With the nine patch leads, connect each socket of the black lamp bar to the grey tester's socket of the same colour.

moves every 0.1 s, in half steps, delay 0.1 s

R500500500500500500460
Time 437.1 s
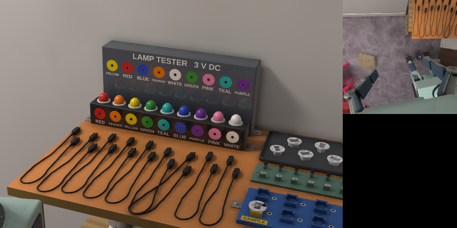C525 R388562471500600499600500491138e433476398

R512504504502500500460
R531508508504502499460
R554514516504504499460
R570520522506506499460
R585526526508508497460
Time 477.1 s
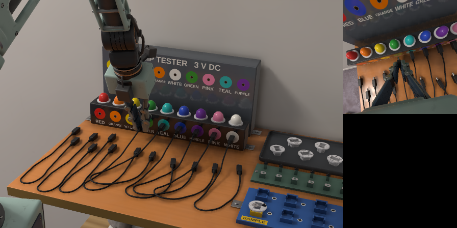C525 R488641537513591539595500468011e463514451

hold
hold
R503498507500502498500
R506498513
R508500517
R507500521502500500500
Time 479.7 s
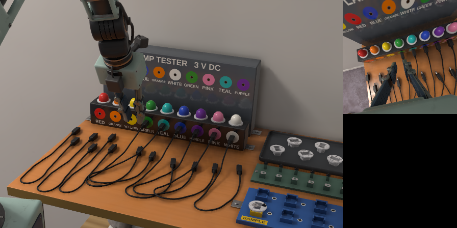C525 R481634534515591540594499466022e456506447

R435518460498502500500
R453528473
R474530486498502500500
R491522495
R498512500
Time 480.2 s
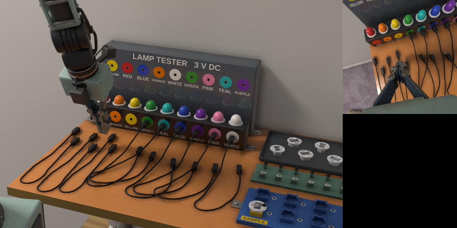C525 R466638525516591539593499465000e441503448

hold
R500502500
hold
hold
hold
R498522498
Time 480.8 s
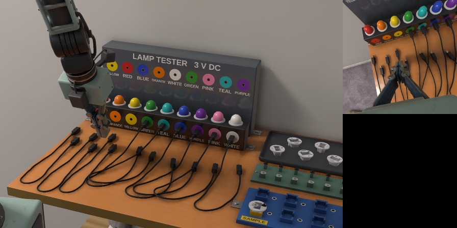C525 R466640525516591539593499464000e441504449

R499542496500498502500
R507536495
R515518494
R521504493
R523500493
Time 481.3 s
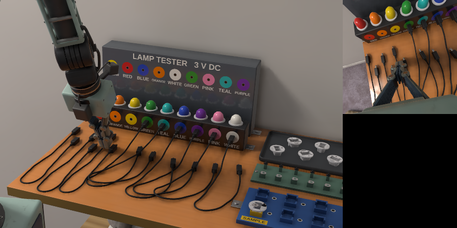C525 R468647523515591539594500465000e443508452

R513486496
R497472504500500500522
R499470518
R507476533500498500500
R504480541500496500500
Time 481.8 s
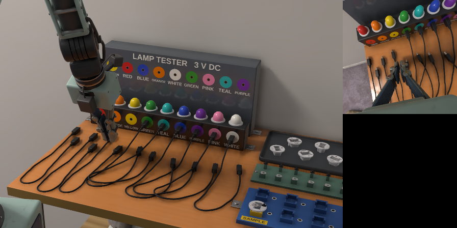C525 R470642525515591539594500465010e446506450

R494484540
R488492527500498500500
R486498512500498500500
R491500505
R496500501
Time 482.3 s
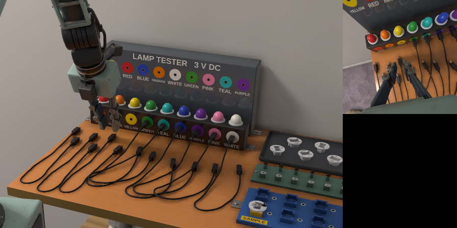C525 R468639532514591539595500468022e447507451

hold
hold
R501528506
R504552515
R504548513500500498500
R503526507
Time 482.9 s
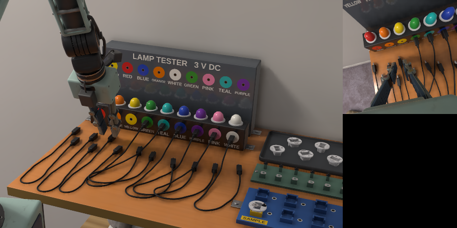C525 R469645534514591539595500468022e447511454

R500508502
R500504500
hold
R500504500500500500490
R502504500500500500490
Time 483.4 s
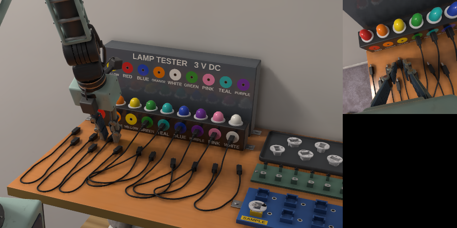C525 R469648535514591540595499468022e446514456

R502504500500500500480
hold
hold
hold
R502496500
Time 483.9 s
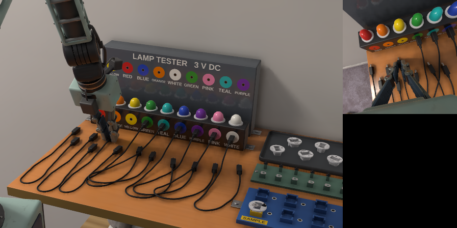C525 R469648535514591540595499468011e446514456

R502486500
R510472503
R521464509
R532470517
R535486521
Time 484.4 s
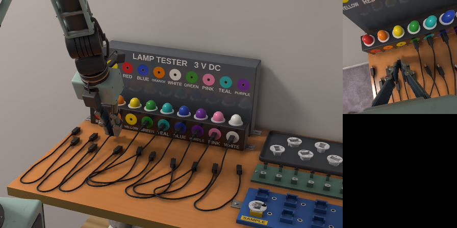C525 R471643536514591540595499468011e449511454

R529498522
R516500518
R507500511
R503500507
hold
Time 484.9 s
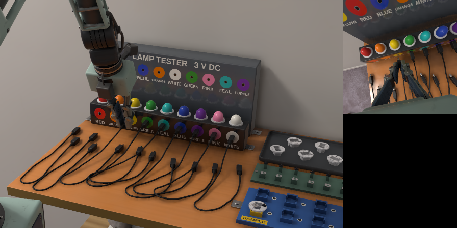C525 R477641541514591540595499468011e454514454

hold
hold
hold
R501500504
R505498511498502500500
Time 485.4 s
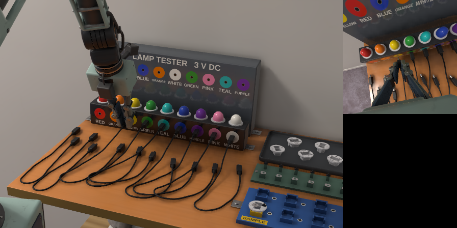C525 R478641541514591540595499468011e455514454

R508500517
R509500521
R510500526502500500500
R512500532
hold
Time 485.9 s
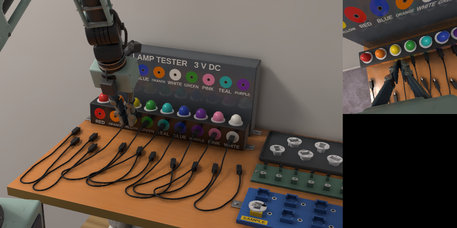C525 R479641545514592537594499467011e457517456

hold
R505500511
R500500500
R500500498
hold
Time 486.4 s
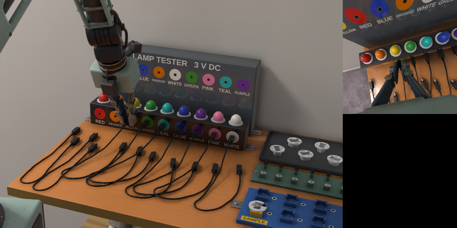C525 R479641545514591539594499467011e456516455

hold
R500500500500500500511
hold
hold
hold
R497492495
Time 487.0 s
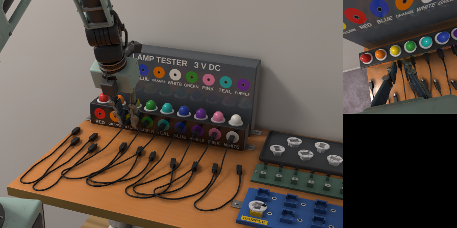C525 R479641544514591539594499467022e456516455

R492478487
R481468477
R465468465500502500500
R450474454500502500478
R437484449500502500500
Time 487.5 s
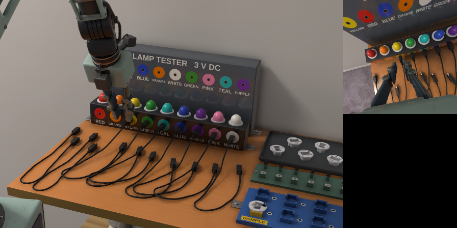C525 R475635540514591539594499466022e452509451

R433496448
R432506450498502500500
R441516457
R458526472
R474528484
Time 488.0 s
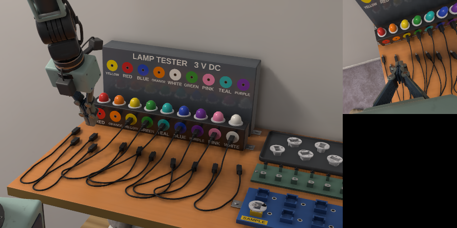C525 R458635527515591539594499465000e436501447

R489522492
R496516497500502500500
R500508500
hold
hold
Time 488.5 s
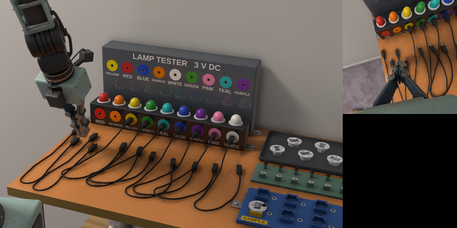C525 R454640525516591539593499464000e430504449

hold
R500524500498502502500
R500544500498506502500
R506540499
R510520497
R521506493
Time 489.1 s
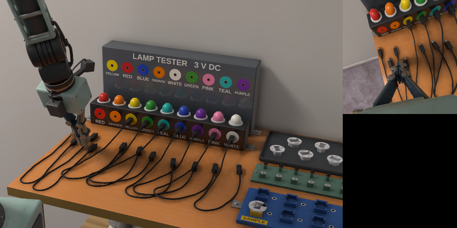C525 R454646525516591537592499462000e430508453

R523500491
R513484496
R499472504500500500522
R499470520500498500500
R506476531500496500500
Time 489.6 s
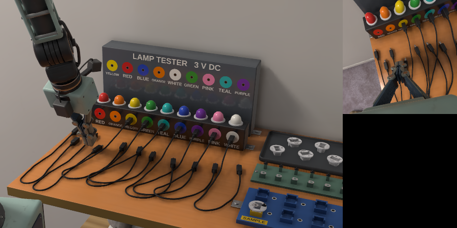C525 R458644524516591538592500462000e433506451

R507480539500496500500
R499482538500496500500
R490492527500496500500
R488500512
hold
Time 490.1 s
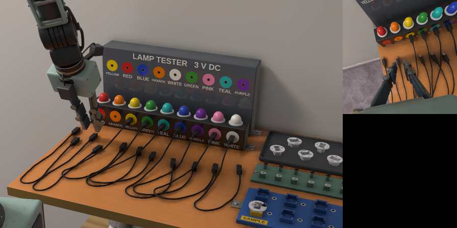C525 R458639532515591538594499465022e437507452

R496500501
hold
hold
hold
R503526507502500500500
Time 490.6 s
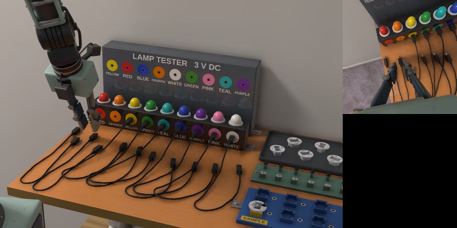C525 R457639533515591538594499465022e436507452

R504550513502500498500
R502546512
R501524506
R502508502
hold
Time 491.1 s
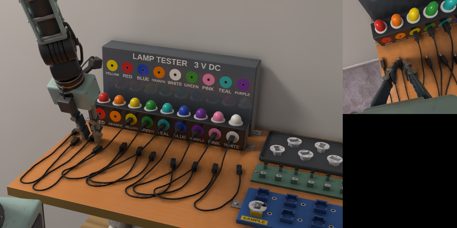C525 R458648535515591539594499465022e435513457

R500504500500500500478
hold
hold
hold
hold
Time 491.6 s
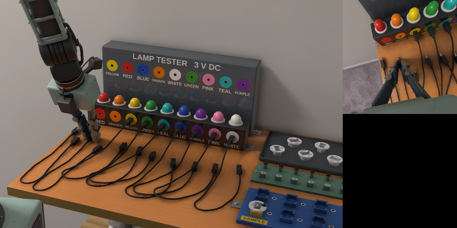C525 R458648535515591539594499465011e435513457

hold
R502500500
R502488500
R505476505
R518468515500498500500e536486489
R535468527e554494491
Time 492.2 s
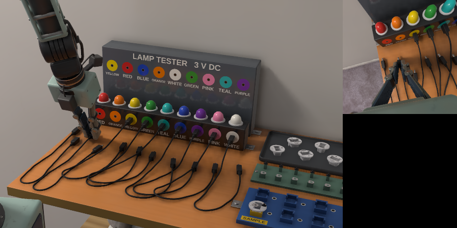C525 R458645535515591539594499465011e436512456

R542478534500498502500e553506499
R536492533e542516506
R524500528502498500500e527516508
R512500518502498498500
R503500508
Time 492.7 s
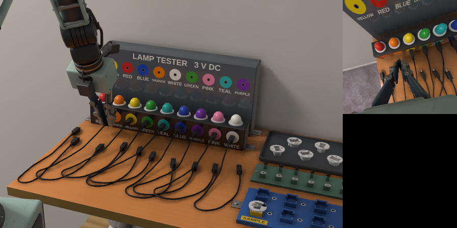C525 R467641543514591539594500467011e447514456

R501500504
hold
hold
hold
R501500506498500500500
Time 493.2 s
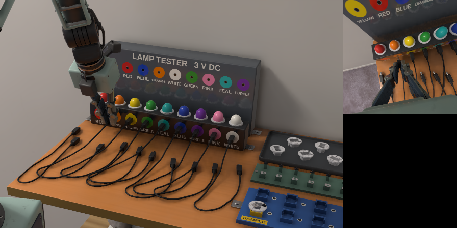C525 R468641545515591540595499467011e447514456

R504500513
R508500517
R509500520
R510500528
R513500536
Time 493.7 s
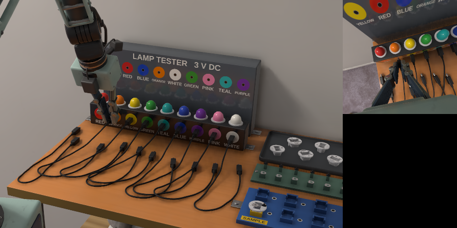C525 R468641546514592537595499468011e449517457

R513500538
R507502523
R504500513
R502500502
R500500500
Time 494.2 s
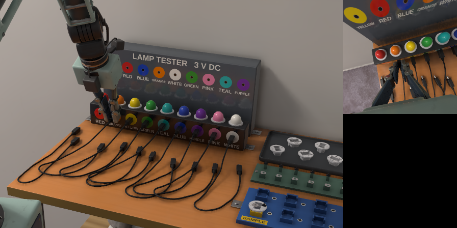C525 R469641548514592538594499467011e450518458

hold
hold
R502500502500498500511
hold
hold
